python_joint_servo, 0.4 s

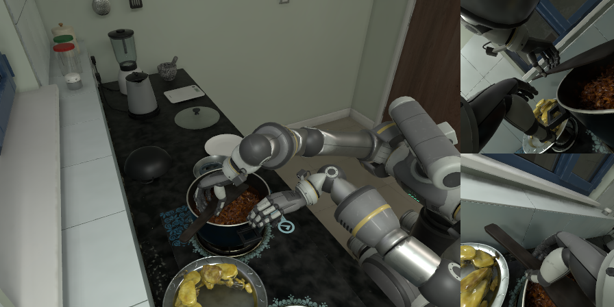R joints 144 8 -72 40 52 -90 77, 908 -108 291, 22 22 -95, 71 -71 0, 25, tips 13 20 104, 18 57 105, 4 59 105, -10 60 102, -23 56 92. L joints 137 18 -79 100 -150 87 -104, 789 -44 256, 58 -2 -82, -82 2 -58, 74, tips 13 4 105, 18 -83 105, 3 -83 105, -10 -83 102, -24 -84 88. Torso joints 99. Camera 1072 434 877, -31 -74 -59, -91 41 -3
right.servo_j([2.521, 0.140, -1.254, 0.693, 0.916, -1.578, 1.336])
right.gripper.move(0.025)
right.move_thumb(0.013, 0.020, 0.104)
right.move_index(0.018, 0.057, 0.105)
right.move_middle(0.004, 0.059, 0.105)
right.move_ring(-0.010, 0.060, 0.102)
right.move_little(-0.023, 0.056, 0.092)
left.servo_j([2.382, 0.310, -1.371, 1.744, -2.615, 1.514, -1.815])
left.gripper.move(0.074)
left.move_thumb(0.013, 0.004, 0.105)
left.move_index(0.018, -0.083, 0.105)
left.move_middle(0.003, -0.083, 0.105)
left.move_ring(-0.010, -0.083, 0.102)
left.move_little(-0.024, -0.084, 0.088)
torso.move(0.099)

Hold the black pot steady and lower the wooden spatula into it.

right.gripper.move(0.010)
right.move_thumb(0.013, 0.042, 0.097)
right.move_index(0.017, 0.046, 0.102)
right.move_middle(0.003, 0.052, 0.103)
right.move_ring(-0.010, 0.057, 0.102)
right.move_little(-0.021, 0.055, 0.092)
left.move_index(0.018, -0.083, 0.106)
